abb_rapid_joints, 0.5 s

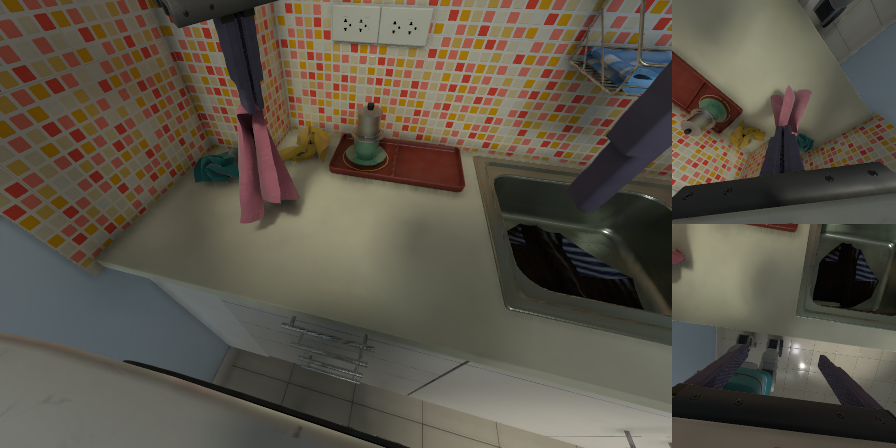R joints 154 43 -112 107 -40 102 -120, 318 -194 315, 0 0 -100, 0 -100 0, 128. L joints 133 39 -102 97 -74 103 -69, 472 229 281, 25 19 -95, -82 57 -10, 3. Torso joints 361. Base. Head 14 49. Camera 146 19 427, 64 16 -75, 25 -97 0
T_ROB_R: MoveAbsJ [154.0,43.1,-111.5,106.7,-40.3,101.8,-120.1], vmax, fine, tool0;
T_ROB_R: g_MoveTo 128.0;
T_ROB_L: MoveAbsJ [133.1,38.5,-102.1,97.0,-74.1,102.5,-69.2], vmax, fine, tool0;
T_ROB_L: g_MoveTo 2.7;
Set_torso [361.0];
Set_base [0.0,0.0,0.0];
Set_head [14.3,48.8];

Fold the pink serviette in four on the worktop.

T_ROB_R: MoveAbsJ [154.0,43.1,-111.5,106.6,-40.3,101.8,-120.1], vmax, fine, tool0;
T_ROB_L: MoveAbsJ [135.7,40.9,-98.4,103.0,-77.8,98.0,-83.6], vmax, fine, tool0;
T_ROB_L: g_MoveTo 3.5;
Set_base [0.0,-0.1,0.0];
Set_head [14.2,48.8];
